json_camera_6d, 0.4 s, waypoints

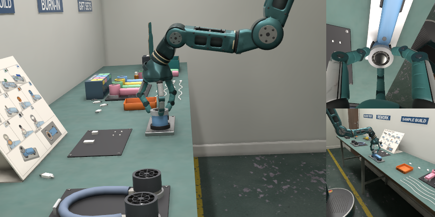R -13 2 1418, 5 97 22, 94 3 -35, 52, tips 0 -34 152, 30 17 152, -30 17 152. Base. Camera 379, -5 -98 -21
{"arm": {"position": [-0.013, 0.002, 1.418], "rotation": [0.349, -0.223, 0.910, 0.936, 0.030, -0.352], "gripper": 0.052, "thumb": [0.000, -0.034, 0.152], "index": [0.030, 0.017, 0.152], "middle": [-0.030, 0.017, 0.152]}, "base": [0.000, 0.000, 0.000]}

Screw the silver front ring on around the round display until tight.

{"arm": {"position": [-0.012, 0.002, 1.419], "rotation": [0.819, -0.167, 0.549, 0.571, 0.143, -0.809], "gripper": 0.037, "thumb": [0.000, -0.021, 0.147], "index": [0.011, 0.007, 0.144], "middle": [-0.012, 0.007, 0.144]}, "base": [0.000, 0.000, 0.000]}
